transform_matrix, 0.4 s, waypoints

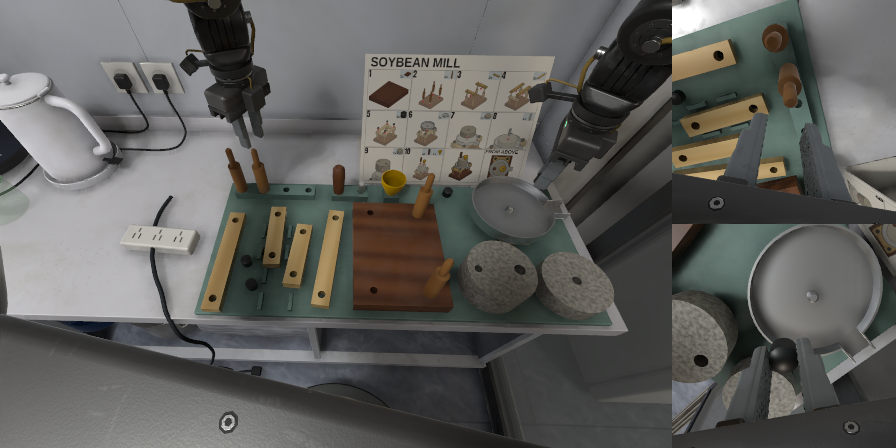R 589 -278 961, 0 1 -100, 94 -34 0, 22. L 577 288 968, -1 -1 -100, 94 -33 0, 29. Base. Head 12 55. Camera 121 16 1377, 56 12 -82, 21 -98 0
right matrix: 0.338 0.941 0.000 0.589 0.941 -0.338 0.006 -0.278 0.006 -0.002 -1.000 0.961; gripper: 0.022
left matrix: 0.328 0.945 -0.008 0.577 0.945 -0.328 -0.008 0.288 -0.010 -0.005 -1.000 0.968; gripper: 0.029
base: 0.000 0.000 0.000
head: 0.211 0.960

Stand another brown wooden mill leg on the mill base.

right matrix: 0.342 0.940 0.000 0.589 0.940 -0.342 0.005 -0.278 0.005 -0.002 -1.000 0.961; gripper: 0.000
left matrix: 0.324 0.946 -0.007 0.582 0.946 -0.324 0.000 0.297 -0.002 -0.006 -1.000 0.959
base: 0.000 0.000 0.001
